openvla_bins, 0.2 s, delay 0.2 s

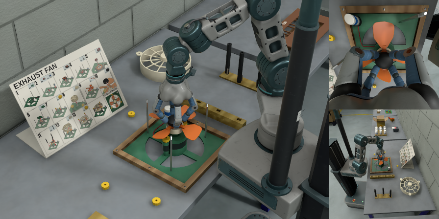R 34 29 1707, 0 78 63, 14 62 -77, 43, tips 0 -31 155, 31 0 156, 0 31 156, -31 0 156. Base. Camera 2024, 0 -78 -63

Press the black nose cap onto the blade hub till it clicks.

128 124 126 128 128 128 82 128 128 128 129 128 128 128 129 128 128 128 128 128 128 128
